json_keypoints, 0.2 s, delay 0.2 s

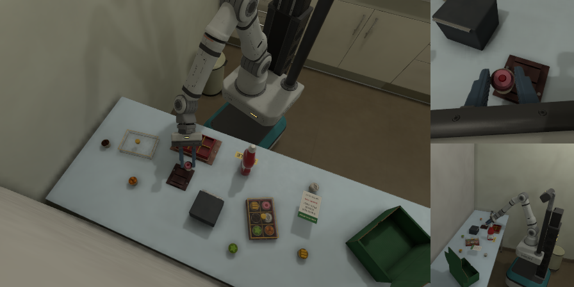R 622 99 773, 58 53 -62, 68 -73 1, 32. Base. Camera 841 390 1618, -37 -28 -88, -65 76 3
{"arm": {"points": [552.7, 35.0, 846.4, 604.3, 118.2, 772.2, 640.1, 80.0, 772.8]}, "base": [0.0, 0.0, 0.000]}

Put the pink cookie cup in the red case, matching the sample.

{"arm": {"points": [465.5, 22.1, 846.7, 513.0, 107.7, 773.0, 549.1, 72.9, 772.9]}}
